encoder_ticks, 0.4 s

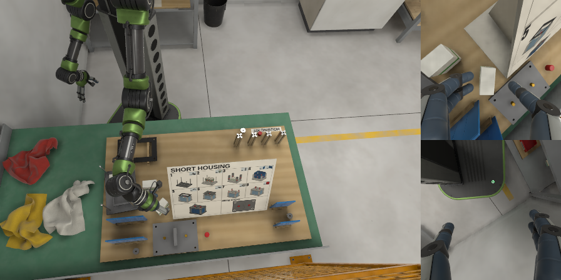R joints 1 -28 84 0 -96 0, 128 -221 677, 0 0 -100, 100 0 0, 126, tips 0 -75 146, 12 74 147, -12 74 147. L joints 21 29 66 -47 -77 -128, 577 538 956, -21 21 -95, 27 95 15, 60, tips 0 39 146, 12 -38 146, -12 -38 146. Torso joints 731. Base. Camera 717 747 2075, -40 -12 -91, -41 91 7
2054,1728,3001,2044,961,2042,126,0,-75,146,12,74,147,-12,74,147,2288,2381,2802,1510,1175,591,60,0,39,146,12,-38,146,-12,-38,146,731,0,0,2048

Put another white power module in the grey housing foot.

2054,1728,3001,2044,961,2042,126,0,-75,146,12,74,147,-12,74,147,2286,2380,2795,1502,1180,599,54,0,35,146,12,-34,146,-12,-34,146,731,0,0,2048
